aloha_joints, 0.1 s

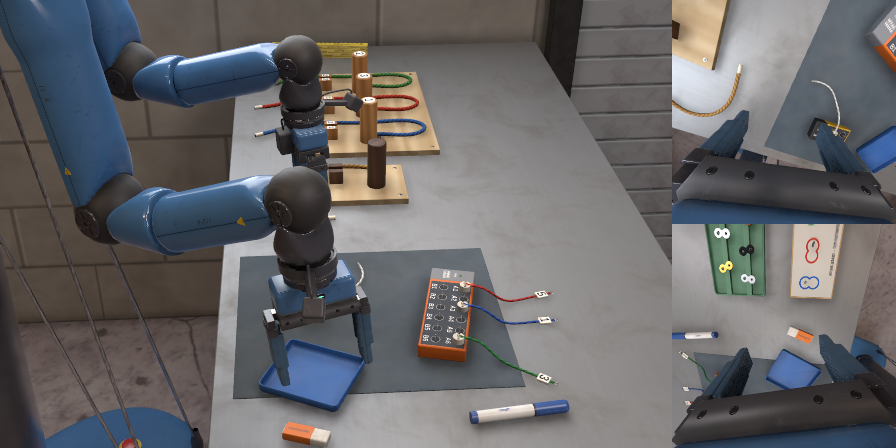R joints 46 7 110 0 -108 -138, 366 -513 995, 10 -9 -99, -99 -4 -10, 94. L joints -37 16 94 0 -105 -139, 447 -69 975, 6 -5 -100, 5 -100 6, 94. Torso joints 801. Base. Camera 172 -1400 1769, 20 82 -54, 97 -24 -1
[-0.654, 0.274, 1.639, 0.005, -1.830, -2.432, 1.00, 0.804, 0.119, 1.912, 0.005, -1.891, -2.407, 1.00, 0.801, 0.000, 0.000, 0.000]

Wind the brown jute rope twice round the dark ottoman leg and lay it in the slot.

[-0.650, 0.272, 1.641, 0.008, -1.829, -2.436, 1.00, 0.799, 0.116, 1.917, 0.002, -1.892, -2.404, 1.00, 0.801, -0.003, -0.019, -0.006]
